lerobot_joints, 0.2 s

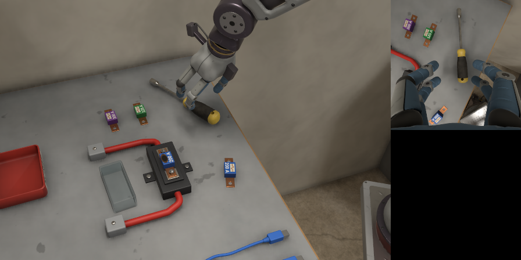R joints 17 11 120 -11 28 115, 803 -169 93, 32 -19 -93, -54 -84 -1, 65, tips 18 -40 147, 18 40 146, -18 40 147, -18 -40 147. Torso joints 307. Base. Camera 643 572 715, 16 -69 -70, -97 -23 0
{"j1.pos": 16.6, "j2.pos": 11.1, "j3.pos": 120.3, "j4.pos": -10.8, "j5.pos": 27.9, "j6.pos": 114.7, "grip.pos": 51, "thumb_x.pos": 18.5, "thumb_y.pos": -40.3, "thumb_z.pos": 146.6, "index_x.pos": 18.4, "index_y.pos": 40.3, "index_z.pos": 146.4, "middle_x.pos": -18.4, "middle_y.pos": 40.2, "middle_z.pos": 146.6, "ring_x.pos": -18.4, "ring_y.pos": -40.4, "ring_z.pos": 146.5, "t1.pos": 306.6, "forward.pos": 0.0, "left.pos": 0.0, "turn_left.pos": 0.0}

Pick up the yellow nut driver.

{"j1.pos": 19.1, "j2.pos": 11.9, "j3.pos": 122.2, "j4.pos": -9.6, "j5.pos": 24.4, "j6.pos": 110.1, "grip.pos": 51, "thumb_x.pos": 18.5, "thumb_y.pos": -40.3, "thumb_z.pos": 146.5, "index_x.pos": 18.4, "index_y.pos": 41.0, "index_z.pos": 146.4, "middle_x.pos": -18.4, "middle_y.pos": 40.9, "middle_z.pos": 146.5, "ring_x.pos": -18.4, "ring_y.pos": -40.9, "ring_z.pos": 146.2, "t1.pos": 306.6, "forward.pos": 0.0, "left.pos": 0.2, "turn_left.pos": 0.0}
